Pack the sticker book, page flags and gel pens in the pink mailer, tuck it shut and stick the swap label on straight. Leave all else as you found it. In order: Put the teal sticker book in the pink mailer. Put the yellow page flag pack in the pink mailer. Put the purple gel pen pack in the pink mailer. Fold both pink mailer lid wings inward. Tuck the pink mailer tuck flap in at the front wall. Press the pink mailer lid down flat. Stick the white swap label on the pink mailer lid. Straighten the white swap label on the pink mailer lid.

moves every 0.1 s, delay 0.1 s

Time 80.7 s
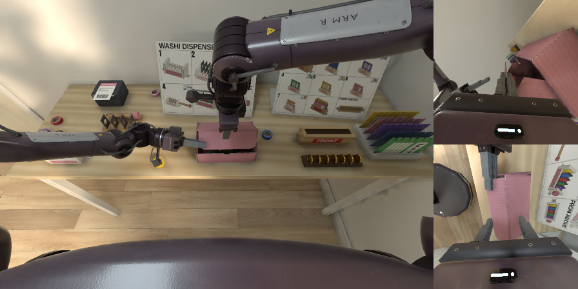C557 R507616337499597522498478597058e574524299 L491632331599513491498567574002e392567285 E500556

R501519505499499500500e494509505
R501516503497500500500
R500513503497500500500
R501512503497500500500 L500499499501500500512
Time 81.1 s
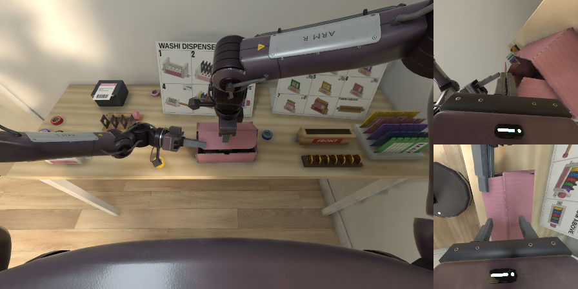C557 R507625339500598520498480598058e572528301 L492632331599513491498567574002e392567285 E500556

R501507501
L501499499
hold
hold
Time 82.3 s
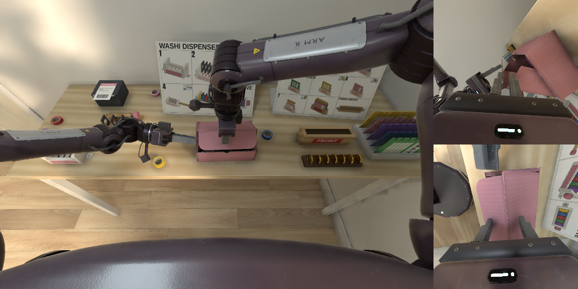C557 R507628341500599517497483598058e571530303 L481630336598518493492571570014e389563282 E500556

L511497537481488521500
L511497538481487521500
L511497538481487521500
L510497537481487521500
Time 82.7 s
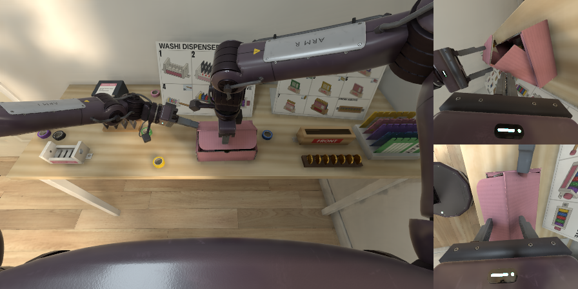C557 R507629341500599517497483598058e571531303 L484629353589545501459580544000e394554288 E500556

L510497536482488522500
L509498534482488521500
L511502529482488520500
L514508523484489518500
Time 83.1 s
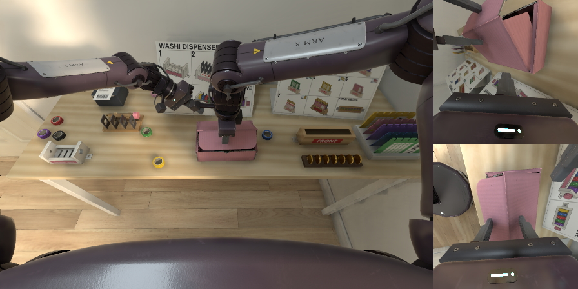C557 R507629341500599517497483599058e571531302 L488628369570571499430570511000e412546299 E500556

L523520515491494511500
L531532509
L531538503
L527536497501500500500
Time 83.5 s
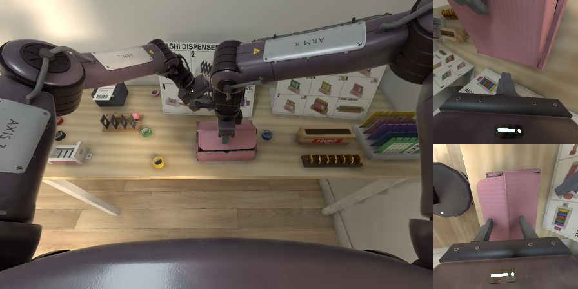C557 R507629340499599517498483598058e570530302 L497637377558581494418557493000e435551307 E500556

L518527491
L510517487
L504510484
R500501499 L501506482
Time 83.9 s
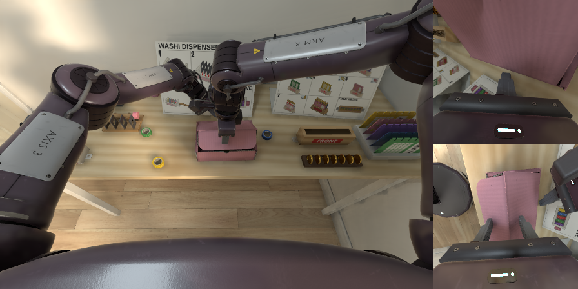C557 R507629340499599517498483598058e570530302 L506649375558582494418557493000e441560307 E500556

R500504501 L500502488
R500508504
R501510506 L501501495
R501510506
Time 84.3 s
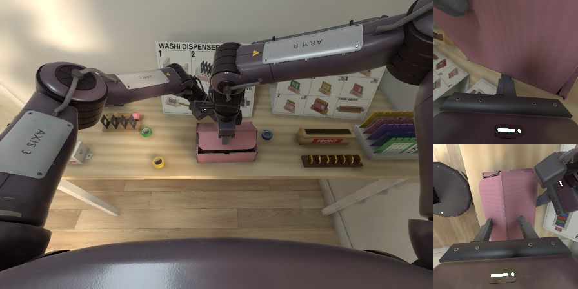C557 R507630341500599517497483599058e570532303 L506650371558582495418557493000e438558307 E500556

R501508507499500500500
R500507507497500500500
R501508504500500500500
R501509501505500500500
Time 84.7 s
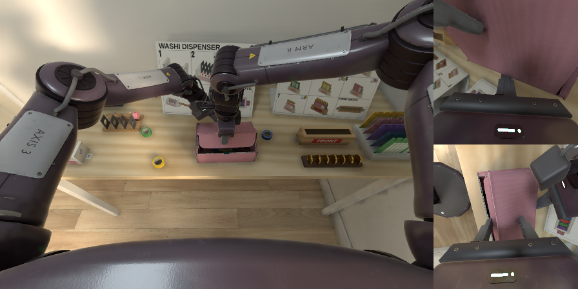C557 R507634344499599513497487599058e568534304 L506650371558582495418557493000e437558307 E500556

R501509499509500500500
R500509498510500500500
R500509497510500500500
R500509496510500501500
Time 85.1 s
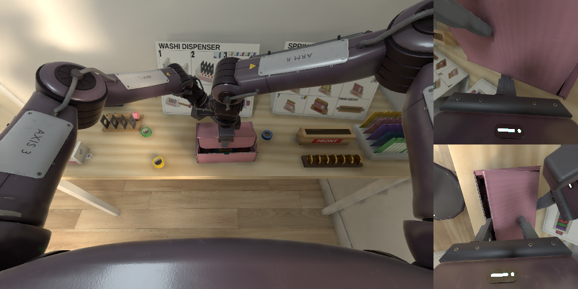C557 R507638343499597523497477597058e569536304 L506650371558582495418557493000e437558307 E500556

R500508496509500501500
R500506497507500500500e497502501
R500503498e495501501
Re499500500
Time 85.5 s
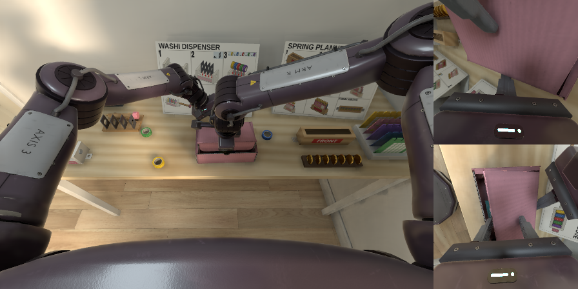C557 R507641342499593536497464593059e569537304 L506650371558582495418557493000e437558307 E500556

hold
hold
R500500497496500500540
R501500495492500500540
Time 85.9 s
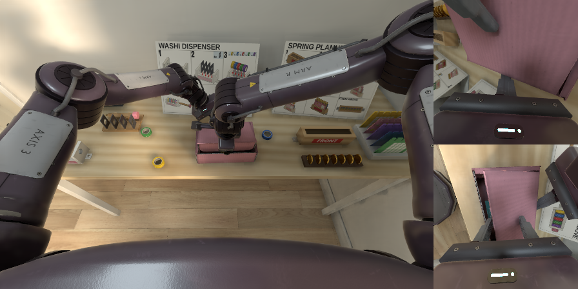C557 R507641342499593536497464593059e569536304 L506650371558582495418557493000e437558307 E500556

R501501492488500499540
R501501490485500499500
R500500491486500500500
R500500494489500500500
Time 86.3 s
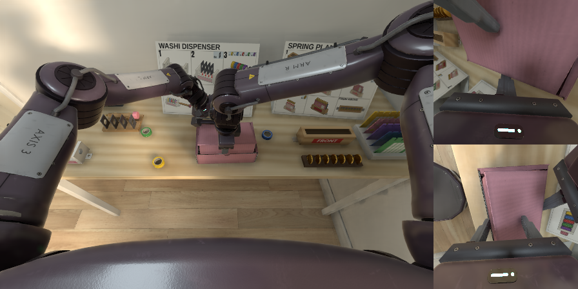C557 R507641339500598521497479598075e569537304 L506650371558581494418557493000e437558307 E500556

R500503495495500500500
R500506496501500500500
R500510495503500500500
R500512496503500500500
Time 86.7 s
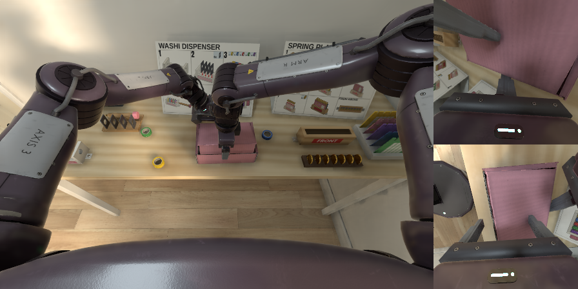C557 R507642338499599513497487599100e569538305 L506650371558581494418557493000e437558307 E500556

R500511497503500500500
R500511497503500500500
R500511498503500500500
R500511498502500500500
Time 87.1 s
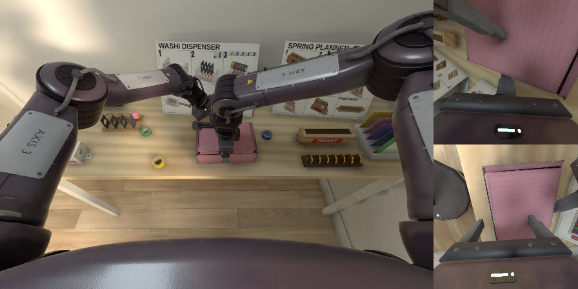C557 R507646338499598519498481598099e569540305 L506650371558581494418557493000e437559307 E500556

R500507498
Re496501501
hold
hold
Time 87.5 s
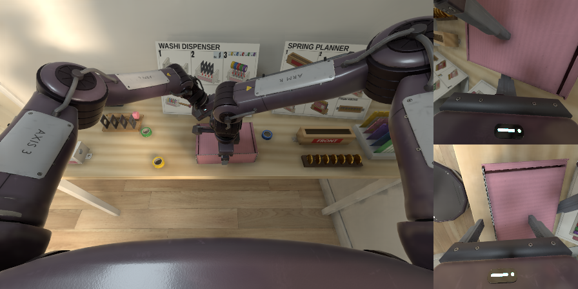C557 R507649337499598521498479598099e568542306 L506651371558581494418557493000e437559307 E500556

R500491498 L499491506
R500479498 L497480512
R501463499 L491463508
R503453498500499500460e509473491 L484449499
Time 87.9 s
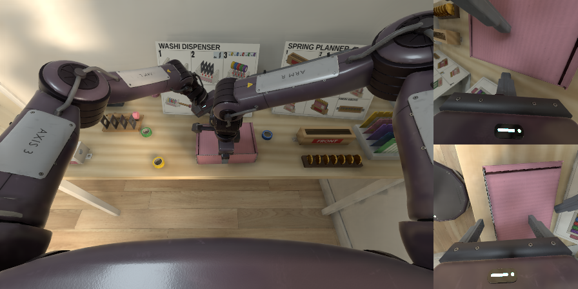C557 R507645337499598521498479598099e569539305 L506647374558581494418557493000e439557307 E500556

R512454495500495499460 L475444495
R523463491499490497460 L468448494500498500536
R536478489499482494500 L458460497501490502500e463469485
R545491488498475492500 L448473499502481505500
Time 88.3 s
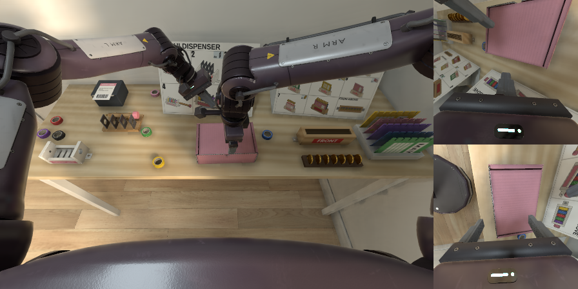C557 R513626335500598520489480597098e577527300 L496624373558582496418557492000e427542304 E500556

R550497486498473492460 L441481498503478505500
R552498485498473492460e535491477 L439485498503478505500
R554498484498473491467e534492475 L438487498503478505500e461498474
R554498484498473492500e538503474 L438489499503479505500
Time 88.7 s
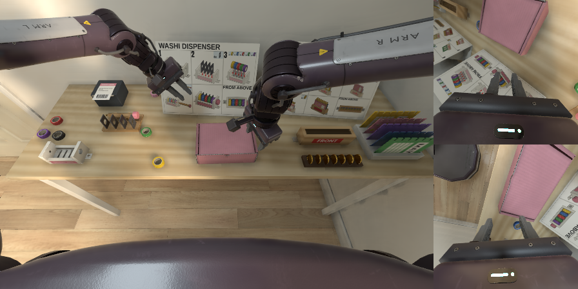C557 R534623330504598518450486585059e593522290 L470614373550585517421552469032e405532292 E500556

R552498485498473492500e540511472 L437495501502479505500
R550499487498475492500e533510472 L438501503503480504500e474512478
R539499490498480493500e523506477 L439507507506479499500
R525499492499486496500e513503484 L439513510509478495500
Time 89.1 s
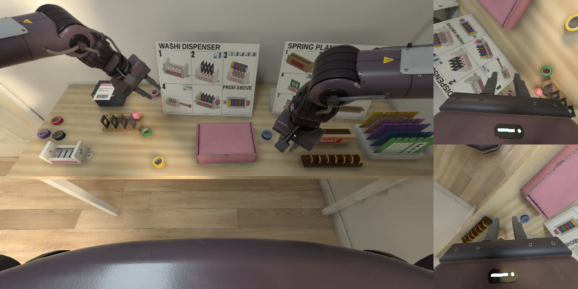C557 R557623324508598518419496559026e610525277 L442612374536587535431550447036e390535280 E500556

R512499495500493497500e506501493 L440518512510479494500
L441522513510480495500
L443524514510480495500
L445524514510480494500
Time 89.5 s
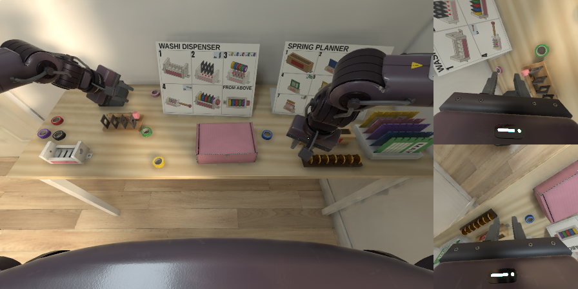C557 R564623322510598518412500547026e615526272 L416620380527578557455562436036e380544269 E500556

L445523513510481494500
L444523513510481495500
R501499499 L445522513509481495500e503516508
L448521512509482495500e506516511
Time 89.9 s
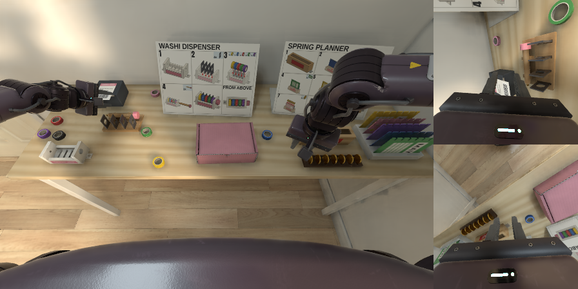C557 R564623322510598518412500548026e615526272 L390631386514566573481575436036e377553265 E500556

L460516509508486496500
L473511506505490498500
L488504503503495499500
L498500500
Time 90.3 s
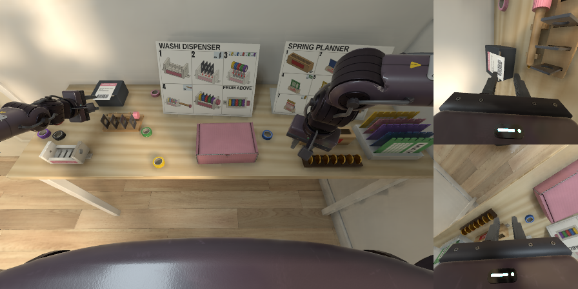C557 R565623322510598518412500548026e615526272 L371639390501558581499581442036e379559268 E500556

hold
hold
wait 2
L502499500
hold
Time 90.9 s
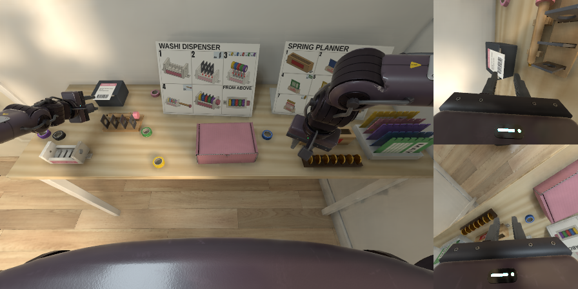C557 R564623322510598518412500548026e615526272 L370640391500557582500582443036e379560268 E500556

hold
L501498499
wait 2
L501502506
L501506514
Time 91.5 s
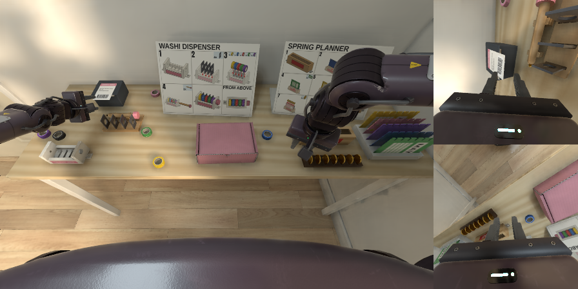C557 R564623322510598518412500548026e615526272 L370640391500557582500582443036e379560269 E500556

L502509519
L501509519
L501506515
L500502511
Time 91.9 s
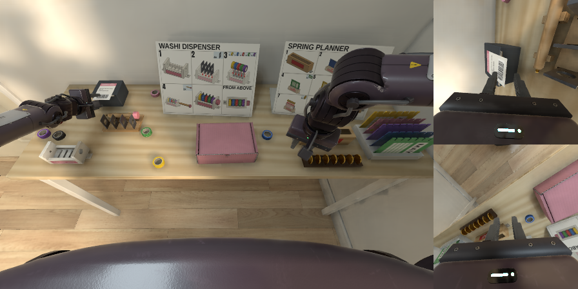C557 R564623322510598518412500548026e615526272 L370644400500557582500582443036e385565277 E500556

L500500510
L501500509500499500464
L502500505
L501499502
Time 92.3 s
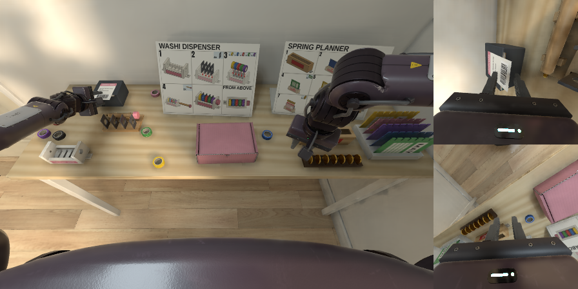C557 R564623322510598518412500548026e615526272 L370645405500557582501582443036e390568282 E500556

hold
L501498498
hold
hold
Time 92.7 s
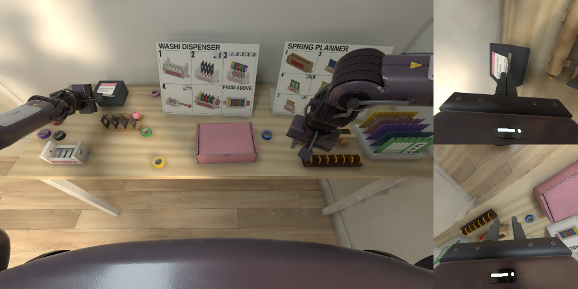C557 R564623322510598518412500548026e614526273 L370642407499555583500583445000e390568283 E500556

hold
hold
hold
R500497509 L501503493
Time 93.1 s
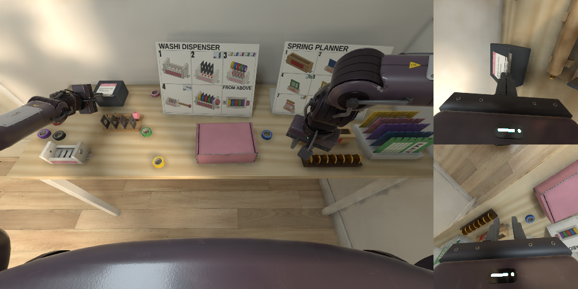C557 R564623322510598518412500548026e614526273 L370642407499554584501584446000e390569283 E500556

R500494520 L501496490
R500489531 L502488488
R501486537 L501480487
R501485542e478492520 L500476490
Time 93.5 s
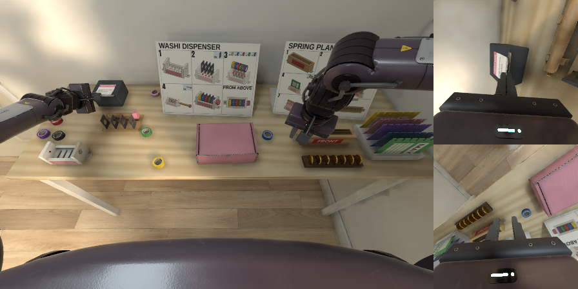C557 R565620333510598518412500548026e612525275 L370639403499557582501582443000e388565279 E500556

R501487544e476493520 L502477493e495484494
R501490536e480496517 L501472495
R500493524 L501465494
R501496510 L505458490
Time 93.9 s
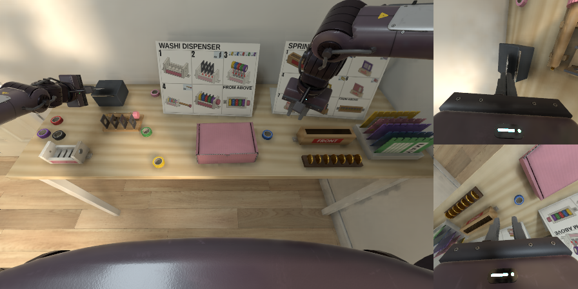C557 R565615350510598518412500548026e603522282 L370628400499557582501582443000e383557274 E500556

L512455485501501500500
L527467473502503500500
R501499498 L543484464502505499500
L550495460503506499500
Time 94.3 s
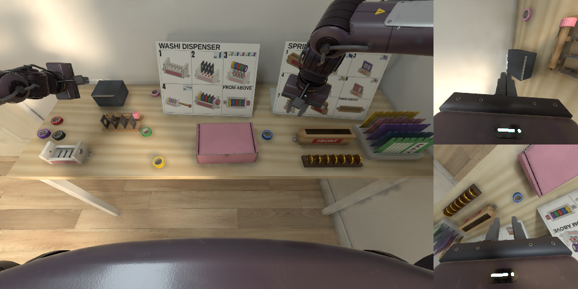C557 R564614352510598518412500548026e602522284 L379613392502556583499583444000e376551263 E500556

L551499459503506499500
L551500459503506499500
L552500459503506499500
L552500459503506499500
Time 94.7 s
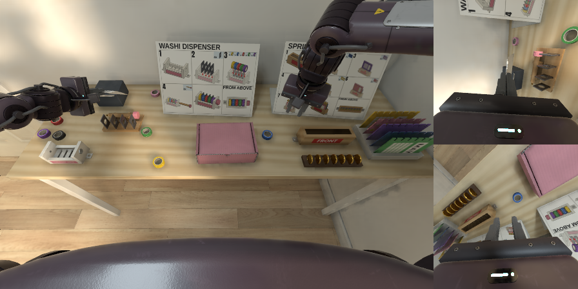C557 R564614352510598518412500548026e602522284 L401612374510552585495585448000e371553247 E500556

L551500459503506499500
L551500459503506499500
L552500459502506499500
L554500464503506499500
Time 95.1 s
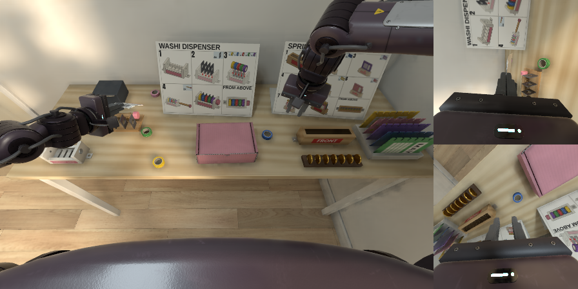C557 R564614352510598518412500548026e601522284 L423612356518548586492588453000e369556236 E500556

L557500470503506499500
L561500480503506499500
L563501491503506499500e505497550
R501500500 L563502502503506499500
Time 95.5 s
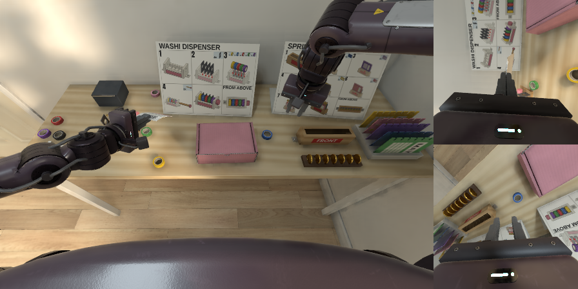C557 R564614352510598518412500548026e601522285 L449613345526544586489590457000e370556240 E500556

L563501510503506500500
L563502514503506500500
L562500516503506499500e535505563
L562501516503506499500e541503557
